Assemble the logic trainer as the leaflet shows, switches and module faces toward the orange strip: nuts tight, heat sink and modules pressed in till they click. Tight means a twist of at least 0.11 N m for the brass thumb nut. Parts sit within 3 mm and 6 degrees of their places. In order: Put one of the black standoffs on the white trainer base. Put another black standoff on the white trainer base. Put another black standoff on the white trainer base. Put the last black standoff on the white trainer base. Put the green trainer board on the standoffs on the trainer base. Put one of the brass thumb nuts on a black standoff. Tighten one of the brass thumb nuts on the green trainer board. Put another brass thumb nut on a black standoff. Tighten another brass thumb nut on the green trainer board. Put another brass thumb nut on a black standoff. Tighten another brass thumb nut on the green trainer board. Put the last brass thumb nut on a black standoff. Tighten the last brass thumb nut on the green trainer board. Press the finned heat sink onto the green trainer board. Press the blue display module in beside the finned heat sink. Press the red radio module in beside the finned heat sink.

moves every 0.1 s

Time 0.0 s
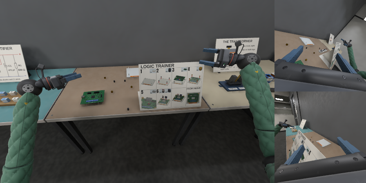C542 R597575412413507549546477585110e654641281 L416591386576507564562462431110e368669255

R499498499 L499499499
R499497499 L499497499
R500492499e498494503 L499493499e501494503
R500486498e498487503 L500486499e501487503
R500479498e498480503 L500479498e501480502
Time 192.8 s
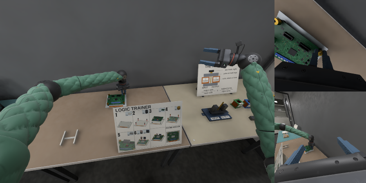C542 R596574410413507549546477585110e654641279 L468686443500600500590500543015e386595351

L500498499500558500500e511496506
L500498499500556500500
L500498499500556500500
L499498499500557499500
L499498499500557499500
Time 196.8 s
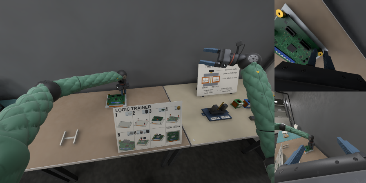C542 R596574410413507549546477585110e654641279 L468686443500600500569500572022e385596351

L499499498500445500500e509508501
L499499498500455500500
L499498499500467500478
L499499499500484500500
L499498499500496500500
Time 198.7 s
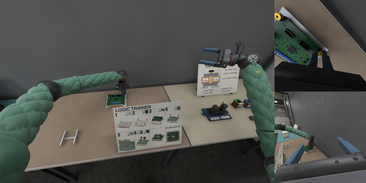C542 R596574410413507549546477585110e654641279 L468686442500600500586500552015e386596351

L499498499500556499500
L499498499500557499500e510495506
L499498499500557500500
L500498499501556500500
L500498498500557500500
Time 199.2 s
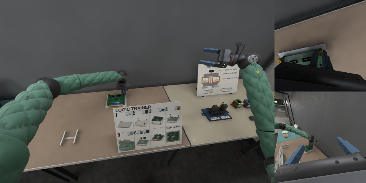C542 R596575410413507549546477585110e654641278 L468687442500600500590500456015e386592353

L500498498500557500500
L499498498500557500500
L499497499500556499500
L499497499500558499500
L499498499500556500500
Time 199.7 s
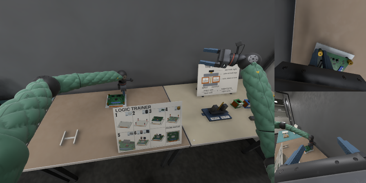C542 R596575410413507549546477585110e654641278 L468687442500600500509500400015e386590353

L499498499500557500500
L499498499500556500500
L499497499500557500500
L499498498500558500500
L499497499500556500500e510498505
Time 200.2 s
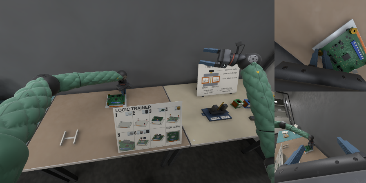C542 R596575410413507549546477585110e654641278 L468687442500600500421500439015e386588354

L499497499500556500500
L499497499500544500500
L499498499500531500510
L499498499500516500507
L499498499500502500500
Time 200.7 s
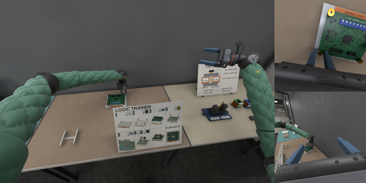C542 R596574410413507549546477585110e654641279 L468686442500600500400500492025e386586354

L499499498500481500500
L499499499500462500500
L499499499500449500500
L499499499500445500500
L499499498500444500500e509506502
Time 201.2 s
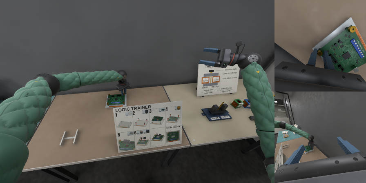C542 R596574410413507549546477585110e654641279 L468686442500600500432500427022e386588354

L499498499500442500500
L499497500500442500500
L499499499500443500500
L500499499500444500500
L499499499500442500500
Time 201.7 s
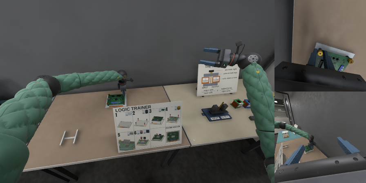C542 R596574410413507549546477585110e654641279 L468686442500600499526499403022e386589354

L499499499501443500500
L499498499501443500500
L499498499500443500500
L499498499500444500500e509506502
L499499499500443500500
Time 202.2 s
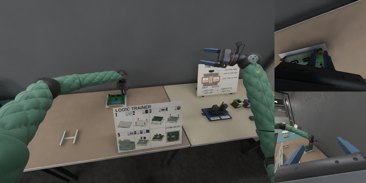C542 R596574410413507549546477585110e654641279 L468686442500600500595500470022e386592353

L499499499500443500500
L499499499500442500500
L499499498500444500500
L499498498500442500500
L499498499500444500500
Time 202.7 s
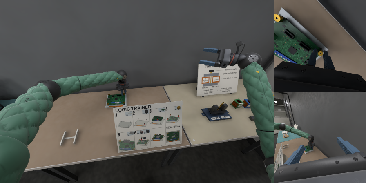C542 R596574410413507549546477585110e654641279 L468686442500600500576500565022e385595351

L499498500500443500500
L499499499500444500500
L499499498500455500500e509505502
L499499499500469500478
L499498500500484500500
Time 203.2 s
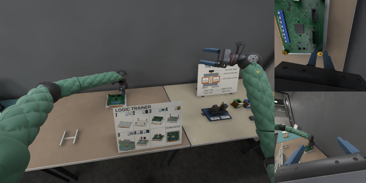C542 R597574410413507549546477585110e654641279 L468686442500600500509500600016e385597351

L499499499500499500500
L499499499500519500500
L499499499500536500500
L499499499500548500500
L499499499500552500500
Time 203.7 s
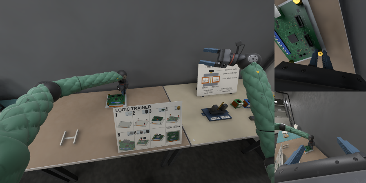C542 R596574411413507549546477585110e654641279 L468686443500600500557500582015e386596351

L499499499500553500500
L499499499500554500500
L499499498500553500500
L499499498500554500500
L499499498500555500500
